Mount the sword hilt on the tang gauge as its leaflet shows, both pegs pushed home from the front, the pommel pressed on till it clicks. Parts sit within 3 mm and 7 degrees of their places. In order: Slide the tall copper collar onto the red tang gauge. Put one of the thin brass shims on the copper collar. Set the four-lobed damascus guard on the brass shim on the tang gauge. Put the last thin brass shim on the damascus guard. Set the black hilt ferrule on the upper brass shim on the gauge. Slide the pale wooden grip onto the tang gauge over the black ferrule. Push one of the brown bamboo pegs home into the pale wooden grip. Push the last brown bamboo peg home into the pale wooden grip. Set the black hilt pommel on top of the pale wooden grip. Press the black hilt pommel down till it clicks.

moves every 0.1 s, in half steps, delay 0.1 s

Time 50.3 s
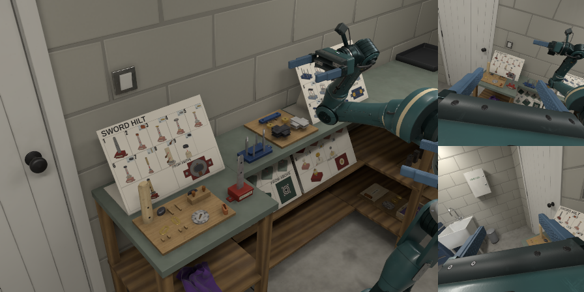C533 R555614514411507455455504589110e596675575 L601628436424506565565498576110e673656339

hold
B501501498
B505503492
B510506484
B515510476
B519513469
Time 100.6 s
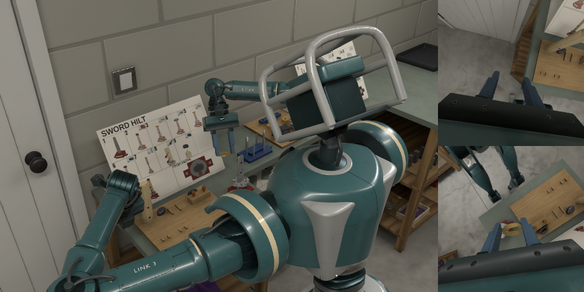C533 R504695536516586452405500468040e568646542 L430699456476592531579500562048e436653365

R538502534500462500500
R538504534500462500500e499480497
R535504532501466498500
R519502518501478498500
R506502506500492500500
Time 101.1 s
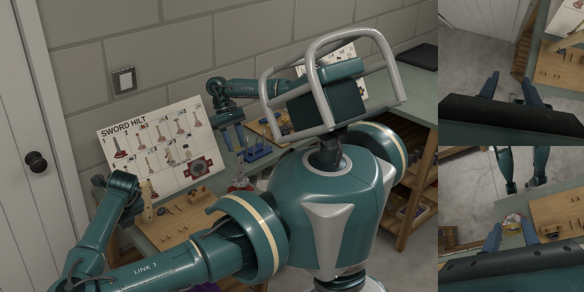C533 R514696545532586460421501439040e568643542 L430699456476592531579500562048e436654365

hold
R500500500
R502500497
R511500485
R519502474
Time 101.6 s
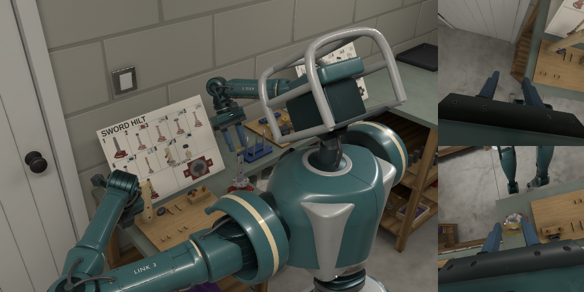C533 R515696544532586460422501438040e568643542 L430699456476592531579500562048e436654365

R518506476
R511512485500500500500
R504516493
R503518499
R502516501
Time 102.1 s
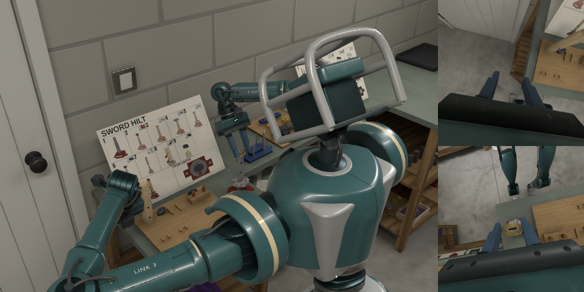C533 R518699540532586461422501438040e573644544 L430699456476592531579500562048e436654365

R500520500
R500536500
R500554500
R499568502
R500574500e492526498
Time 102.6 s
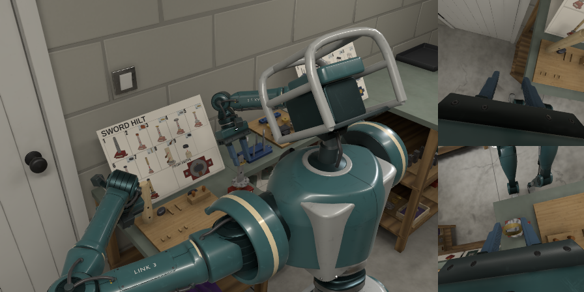C533 R518709540532586461422501438040e573648544 L430699456476592531579500562048e436654365

R500570500502500501500e492528498
R499560502e495530497
R500548500e495524497
R500534500500500500515
R499518502
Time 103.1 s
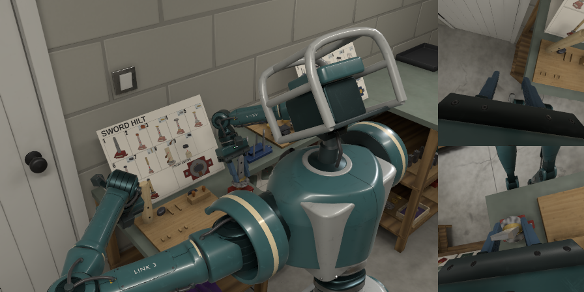C533 R518725540532586461422500438040e571656543 L430699456476592531579500562048e436654365

hold
hold
hold
hold
R492476509500506500500 L515510530502498501500
R484454520500512500500 L530520559501498503507
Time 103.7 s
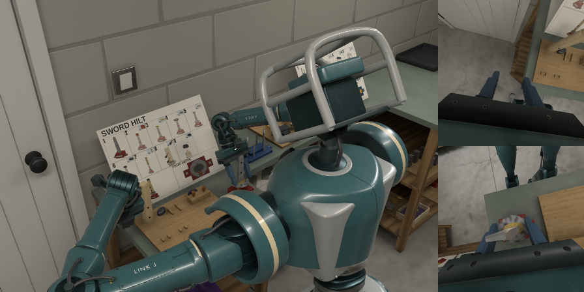C533 R518726540532586460422501438055e570657543 L430699457476592531578500562048e436654365

R484456528502524501500 L541528581501498503500
R493468528502534501500 L544530588502498501500
R501476531500538500500 L547530590503498502500
R505482535500538500500 L549530591
R511484532500538500500 L548532593503498502500e501520607
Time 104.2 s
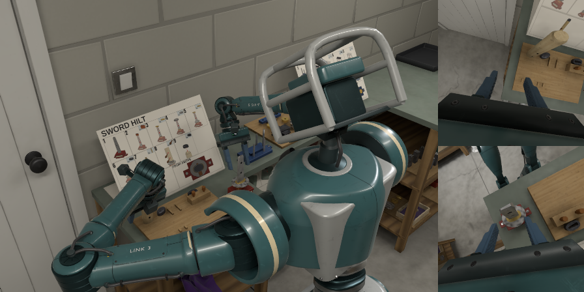C533 R516716548520587454408501462055e572654544 L441707480474591532577500564055e430660389

R520484530502538501500 L548532593e509518604
R526484522501538503500 L546530592503498502500
R532484516499538502500 L547530590503498502500
R534486508500538500500 L548530593503498502500
R535486504500538500500 L546530592
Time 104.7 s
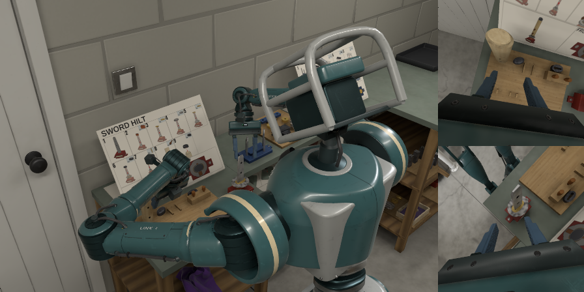C533 R522712555502587451400500497055e585652547 L454716505471590533576500565055e433667418

R536486502500538500500e574484499 L547530590503500502500
R538486501500538500500 L546530592505498503500
R537488500500538500500 L546532592
R537488500500538500500 L546530589503498502500
R538486499500538500500 L539526580
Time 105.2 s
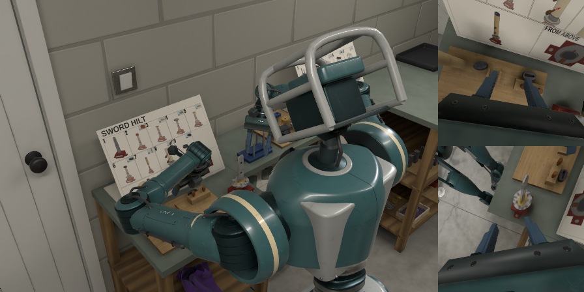C533 R532708555484587454406500533055e605649547 L467724530469589534575500567055e447672443

R539488497500536500500 L530520564503500502500
R537488496500536500500 L517512535
R536488498500538500500 L503504511
R538488499500538500500 L497500501500500500500
R539488497500538500500
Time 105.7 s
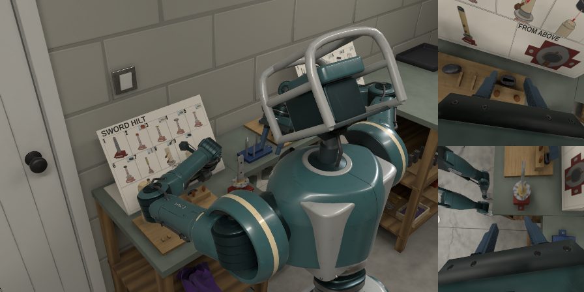C533 R542705554469588463424500565055e624648541 L473728541468588536574500567055e459674454

R539488497501538498500
R538488499501538498500
R539488500500538500500
R539488500500536500500
R540488498500536500500
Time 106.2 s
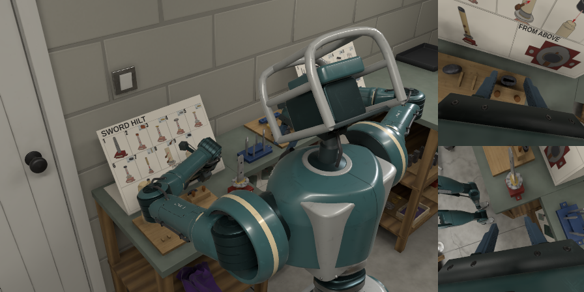C533 R553702554458588477452500588055e641649532 L473728541468588535574500567055e459674454

R540488498500538500500
R540490498498538499500
R538490499498536499500
R523492500500522500500
hold
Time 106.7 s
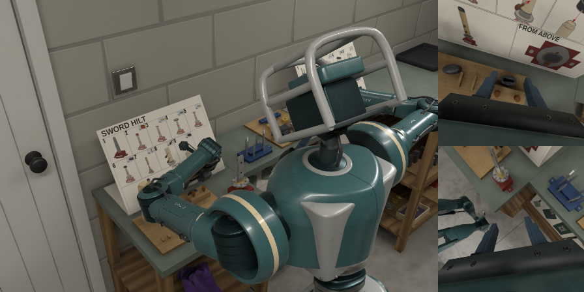C533 R563699554454588492484500599055e653651521 L473728541468588535574500567055e459674454

hold
R499502502
L500502500
L499518502
L498534503500502500500
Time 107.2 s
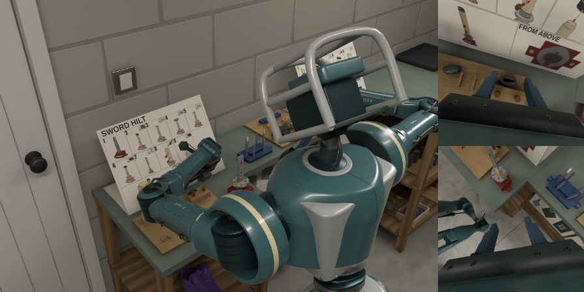C533 R564699554453588493485500599055e654652520 L473728541468588536574500567055e459674454

L499534502
L500526500
L500520500
L500516500
hold
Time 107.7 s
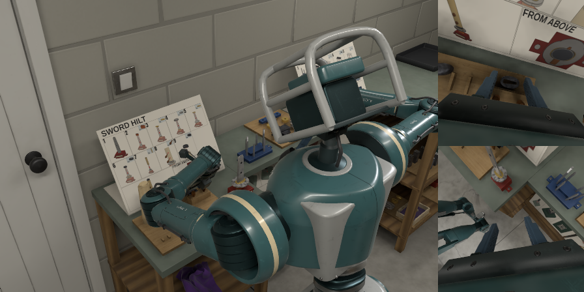C533 R564699554453588493485500599055e654652520 L472736542468588536575500566055e460678454

L500502500
L500500500500500500460
L500500500500500500460
L500500500500500500460
L500500500500500500460
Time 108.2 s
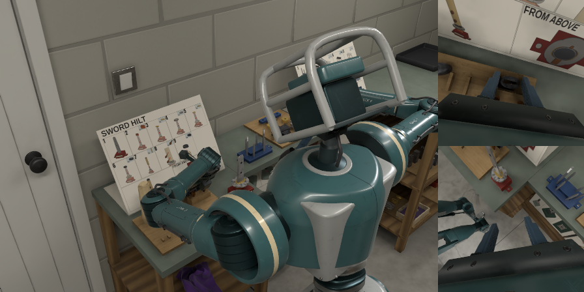C533 R564699554453588493485500599055e654652520 L472737542468588536575500566040e460678454

L500500500500500500490
L500500500500500500490
L500500500500500500490
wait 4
L500482500
L503464499
L513444494
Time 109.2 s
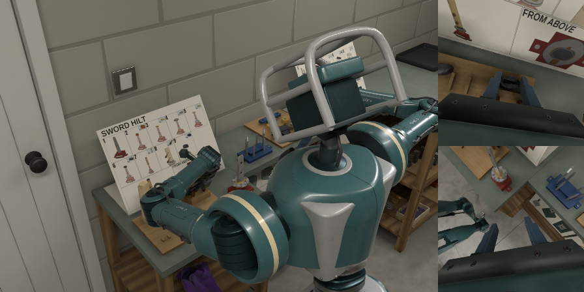C533 R564699554454588493485500599055e654652520 L472734542468588536575500566039e460678454

L526432487500502500500
L536420482
L545420478
L550418478500502500500
L553420475
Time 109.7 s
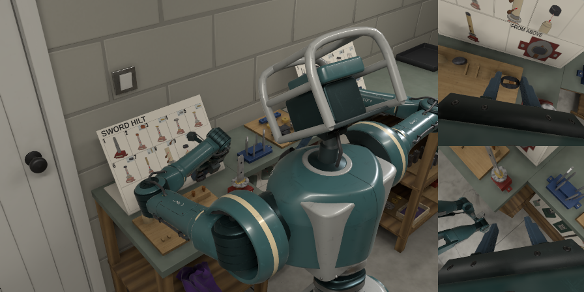C533 R564699554453588493485500599055e654652520 L482714537469588537576500565039e457670454

L558422476498502499500
L563430479
L575444483500502500500
L584460486
L590478504500502500500
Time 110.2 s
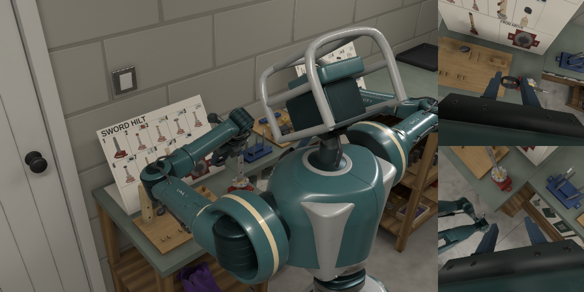C533 R564699554454588493485500599055e654652520 L499696532469588537577500564039e461662460

L589492522
L571500537500502500500
L549500542500502500500
L525500528
hold
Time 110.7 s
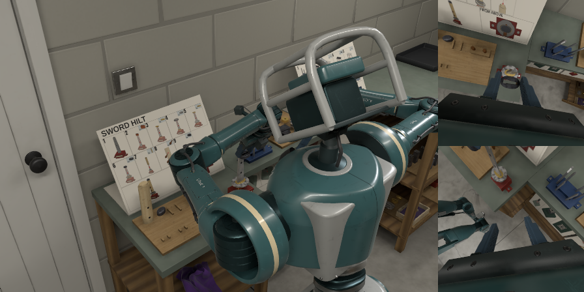C533 R564699554454588493485500599055e654652520 L518694539470588537578501563039e478658469

hold
hold
L489500515
L479500527
L481506526
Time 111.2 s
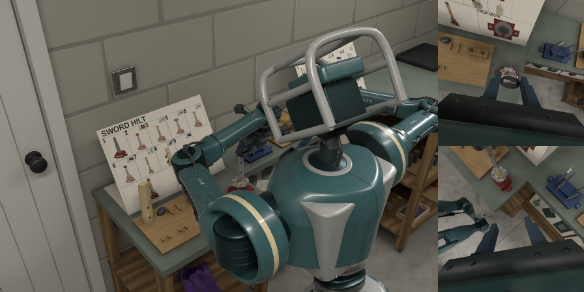C533 R564699554453588493485500599055e654652520 L517694541470588537578500563039e480658470

L488512516
L496514507
L499516502
L500516500
L500520500
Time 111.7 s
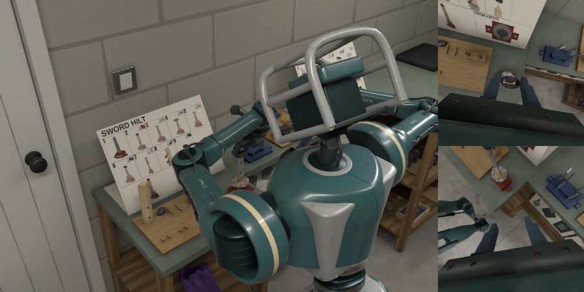C533 R564699554453588493485500599055e654652520 L515698544470588537578500562039e480659470

L500534500
L500552500
L499566497
L501572498
L500568500
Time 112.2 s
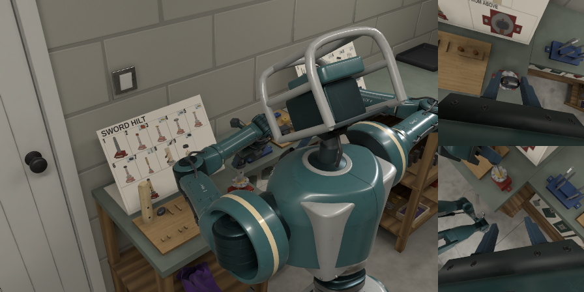C533 R564699554454588493485500599055e654652520 L514711544470588537578500563039e480665469

L500560500
L501544498
L501532498500502500514
L501516498
L500506500
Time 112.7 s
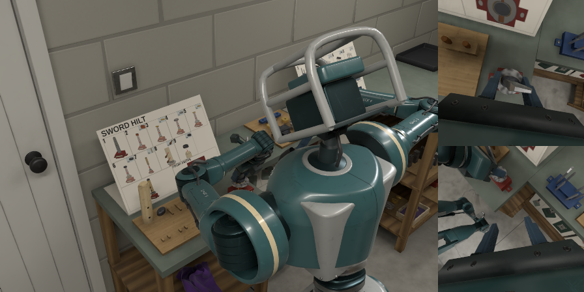C533 R564699554453588493485500599055e654652520 L515724544470588537579500562047e481672468

hold
hold
hold
L509468484
L513442466498500499505
L493444440
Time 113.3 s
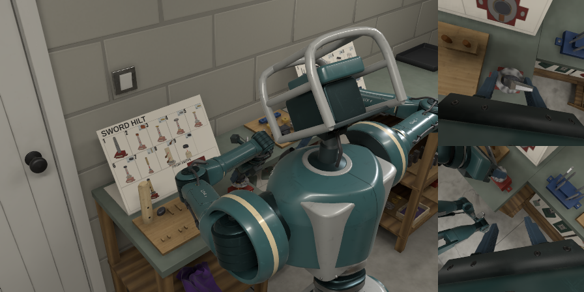C533 R564699554454588493485500599055e654652520 L515722543470588537579500562053e480671468

L465460420498500496500
L440472417496500495500
L423474425495498497500
L410476443
L401476459495500497500
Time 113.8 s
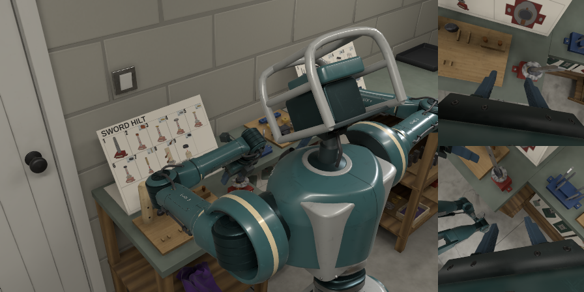C533 R564699554453588493485500599055e654652520 L505711524473589536579499562058e461668458

L397476470495500497500
L396478477495500497500
L396478479
L393478482497500498500
L393478482497500498500
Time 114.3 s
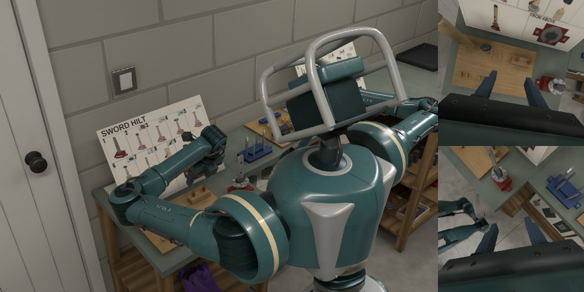C533 R564699554453588493485500599055e654652520 L477704516475591532579500562058e443664441

L393478482497500498500
L394476483497500498500
L399478483497500498500
L410480485497498498500
L425484486
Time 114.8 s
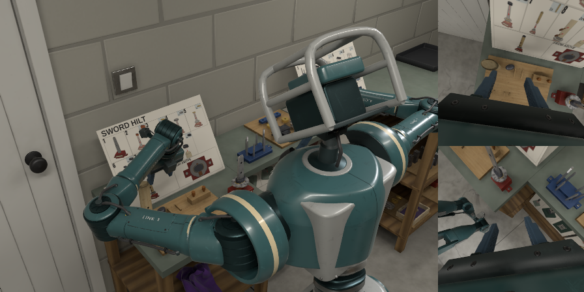C533 R564699554453588493485500599055e654652520 L449698511478593530579499561058e435660425

L457492494498500499500
L488498497
hold
hold
L500500500
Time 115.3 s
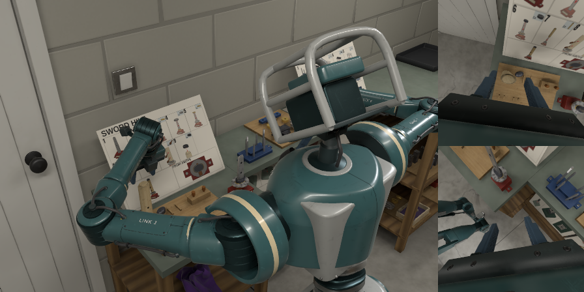C533 R564699554453588493485500599055e654652520 L439696509478594528579500562058e433659422

hold
L500510500
L498526496499500502500
L498538496
L499540497
L500538500
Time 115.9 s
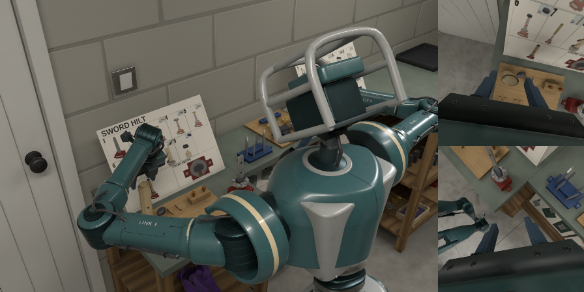C533 R564699554454588493485500599055e654652520 L438702508478593528579501562058e433661421

L500538500
L500532500
L500526500
L498516499
hold
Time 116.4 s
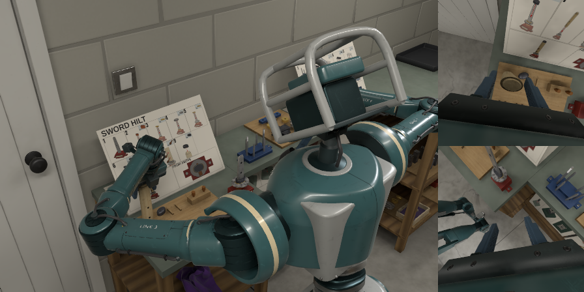C533 R564699554453588493485500599055e654652520 L438710508478593528579501562058e433665420

hold
L502500501500500500460
L500500500500500500460
L500500500500500500460
L500500500500500500460
L500500500500500500460
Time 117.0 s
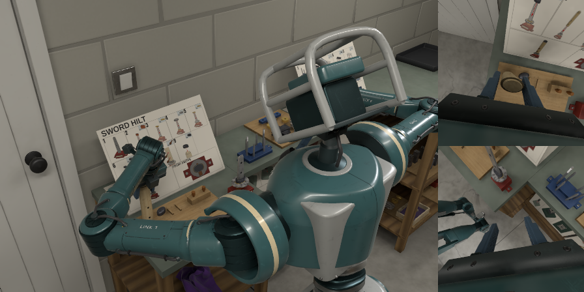C533 R564699554453588493485500599055e654652520 L438711508478593528579501562040e434666420

hold
hold
hold
L500480500
L502458501
L510432503
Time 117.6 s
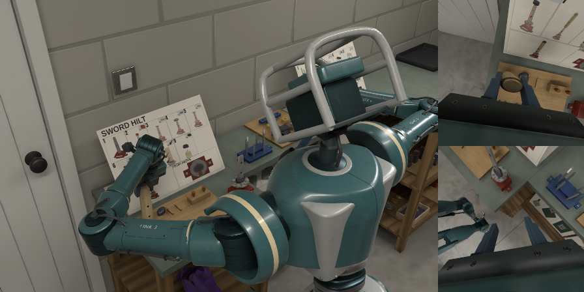C533 R564699554454588493485500599055e654652520 L438708508478593528579500562037e433665420

L521420508
L547426518
L574438529e519468555
L587448534e526466563
L591450534
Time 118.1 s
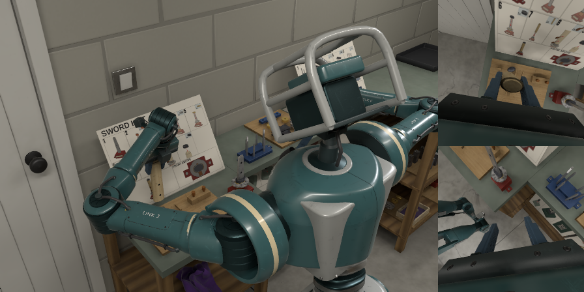C533 R564699554454588493485500599055e654651520 L451689513478593528579501562037e435657428

L589452533
L589450533
L589450533
L590450536e552444558
L593454535e559442557
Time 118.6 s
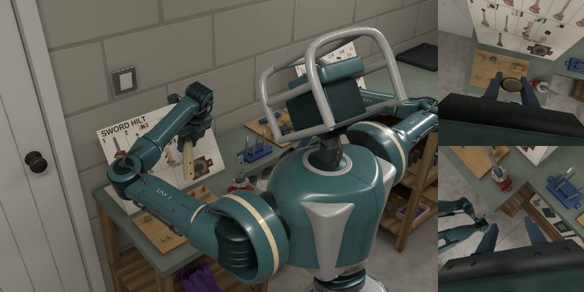C533 R564699554454588493485500599055e654652520 L475676522478594527579501562037e446648446

L593458535e564454553
L595468536e570454550
L595476536e575456546
L599488537
L597500536
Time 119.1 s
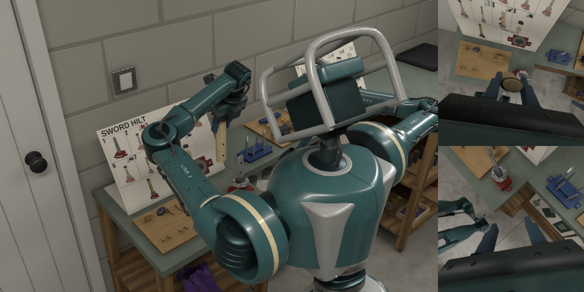C533 R564699554454588493485500599055e654652520 L501666532477593527578501562037e464634460

L585508533
L568510526
L538508515
L511502504
L500500500
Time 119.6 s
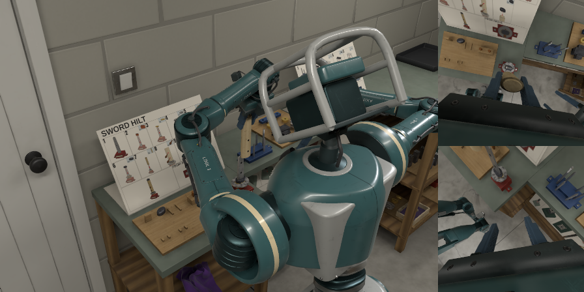C533 R564699554453588493485500599055e654652520 L519668539477593528579501562037e482633469

hold
L498500503500498500500
L489498515500494500500
L482496524500492500500
L483502522500494500500
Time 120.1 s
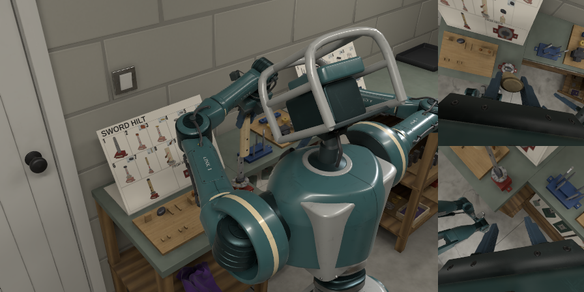C533 R564699554453588493485500599055e654652520 L517668541477594527577501564037e483633469

L488510514500494500500
L494514506
L499516502
L500516500
L500520500
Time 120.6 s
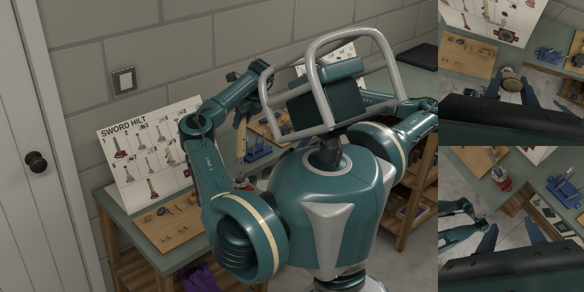C533 R564699554453588493485500599055e654652520 L515671544476594526575501567037e485634470

L500542500
L500566500
L500580500
L501578498
L501562498
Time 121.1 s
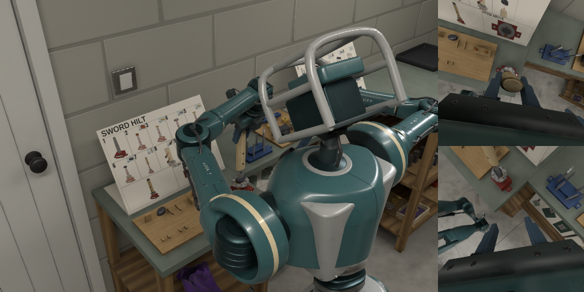C533 R564699554454588493485500599055e654652520 L515687544476593526575501567037e482641470

L501546498500500500514
L500524500
hold
hold
hold
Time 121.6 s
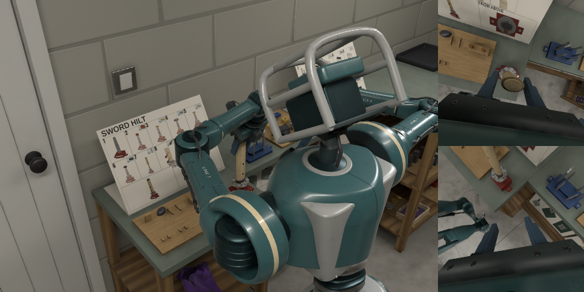C533 R564699554453588493485500599055e654652520 L515695544476593526575501567051e481646471

hold
L508468491
L516438480500502500500
L518438473500514500500
L514460469498526499476
R500500500 L504492461497534498500
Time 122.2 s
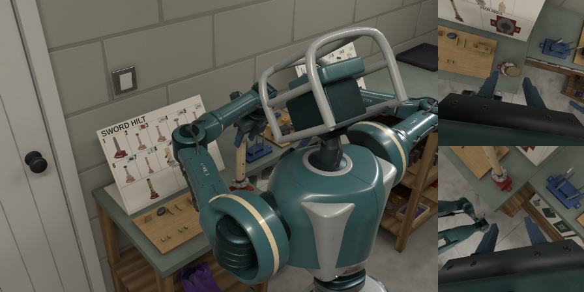C533 R564699554453588493485500599055e654652520 L518684539478593528579501561051e480641470

L496522456497536498500
L486538460498536499500
L477542468498536499500
L468542479498538499500
L460540489498538499500
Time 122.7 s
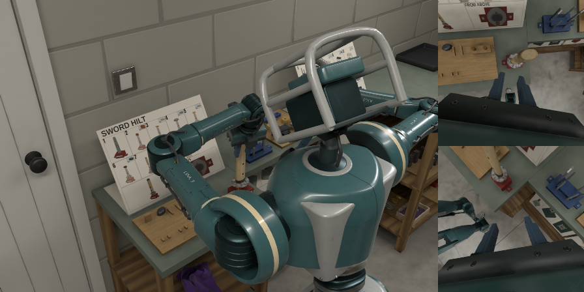C533 R564699554453588493485500599055e654652520 L515691529489594532595500531027e466645463

L456540496497536501500
L457538498497536501500
L457536503498538499500
L454536503498536499500
L453536505497536501500
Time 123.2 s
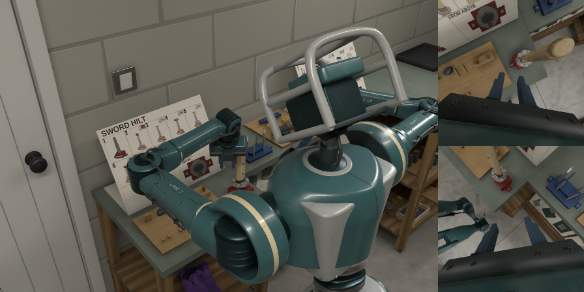C533 R564699554453588493485500599055e654652520 L503701528501595532600500496027e454652455

L455534506497538501500
L453534505497538501500
L451534504497536501500
L453534505499536502500
L455534506499536502500
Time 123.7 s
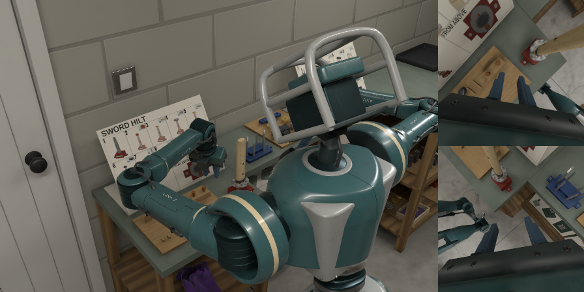C533 R564699554453588493485500599055e654652520 L490711530511596527592500462027e449658449

L453534505499538502500
L453534505499538502500
L453534505499536502500
L459530504499534502500
L474518501499522502500
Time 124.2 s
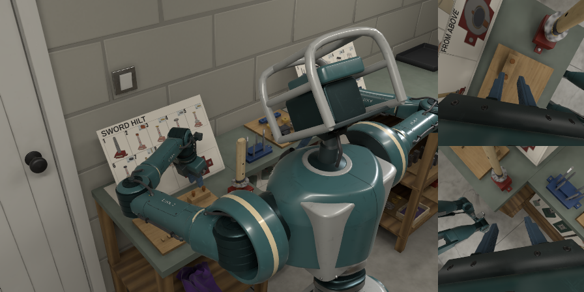C533 R564699554453588493485500599055e654652520 L477721531519596521574500433027e448663447

hold
L500500500500500500500
hold
L500504500
L502518501
L503532502
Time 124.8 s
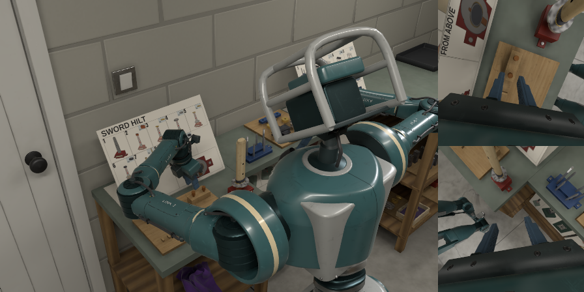C533 R564699554453588493485500599055e654652520 L475722531520596519569500428027e448664447

L503534502
L500528500
L500520500
L500514500
L500508500
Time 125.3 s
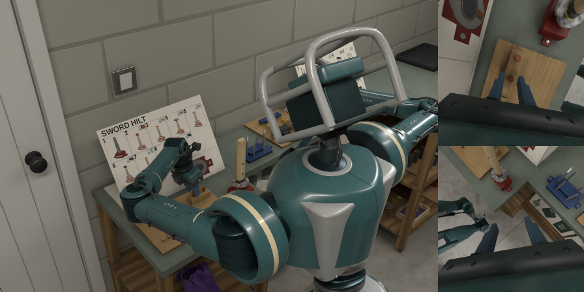C533 R564699554454588493485500599055e654652520 L476730531520596519569500428027e450668448

hold
hold
L500500500500500500473
hold
hold
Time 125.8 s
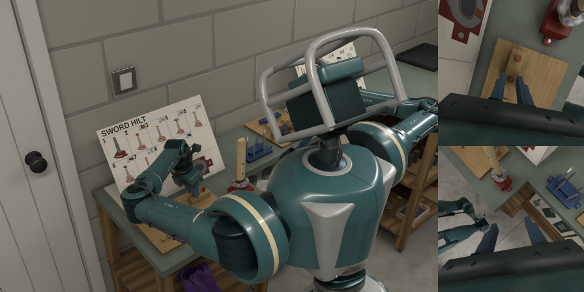C533 R564699554453588493485500599055e654652520 L476731531520596519569500428017e450669448

hold
hold
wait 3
L500480500
L500460500501500498500
L503454502509502492500
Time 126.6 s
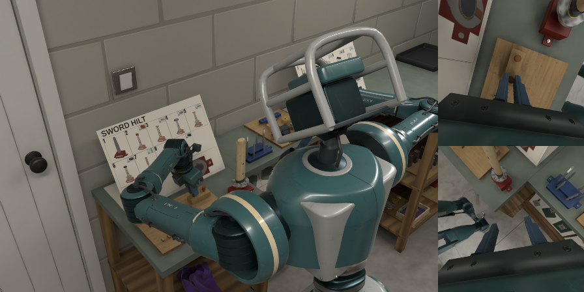C533 R564699554454588493485500599055e654652520 L476729531520596519569500428011e450668448

L508460502517502482500
L517472498523502476500
L526482494527504474500
L533490491527504474500
L533492491527504474500
